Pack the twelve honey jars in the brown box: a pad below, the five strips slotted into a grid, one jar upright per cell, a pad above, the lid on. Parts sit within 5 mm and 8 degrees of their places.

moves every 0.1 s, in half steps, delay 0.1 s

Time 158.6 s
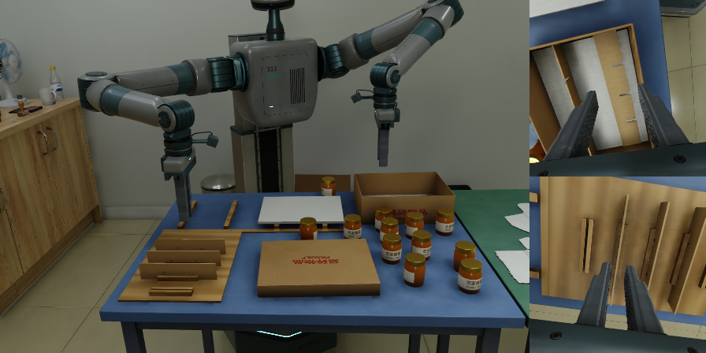C520 R444626516498600501491500400018e381549571 L587624586500600501511499599053e643516633

L500554497
hold
hold
L500502503
hold
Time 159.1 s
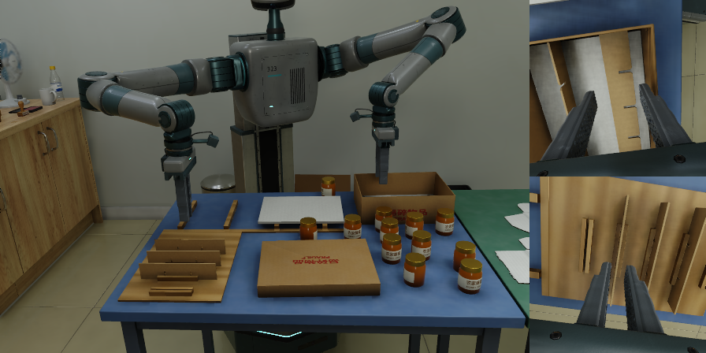C520 R444626516498600501491500400018e381549571 L586633585501600500506500600056e644521630

hold
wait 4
L503498503
L505498503
hold
hold
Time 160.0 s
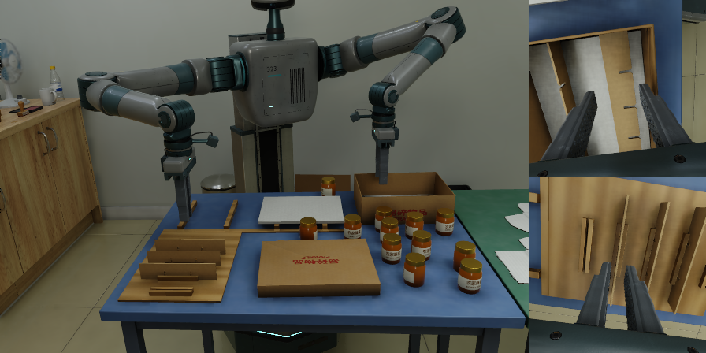C520 R444626516498600501491501400018e381549571 L587633585500600500506500600056e644522631

hold
hold
Re503488497 L500516500
L500534497
L502558499e509562482
L501570502e510576484
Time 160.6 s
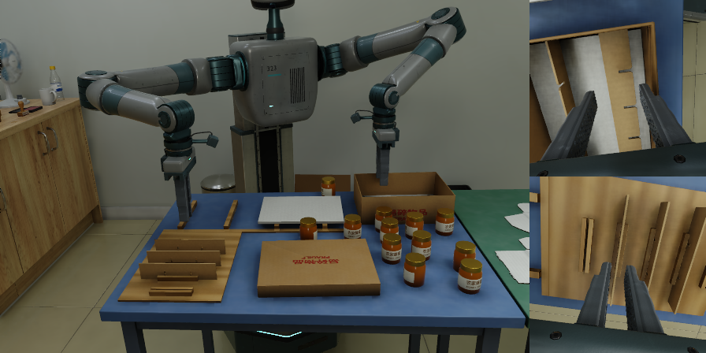C520 R444626516498600501491500400018e381547571 L587636585500600500506500600056e644525629

L501572504e510574487
L501564507
L500548506
L500534506
hold
